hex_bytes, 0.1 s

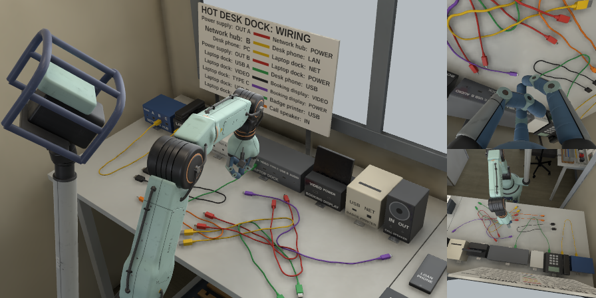R -18 1052 1346, -11 99 8, -81 -13 57, 16, tips 0 29 102, 8 5 146, -8 5 146. Base. Camera 1179, -4 58 81, 100 7 0

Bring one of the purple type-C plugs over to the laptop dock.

7DF80582280E7FE7F3E3A800800800800800800800800800800800800
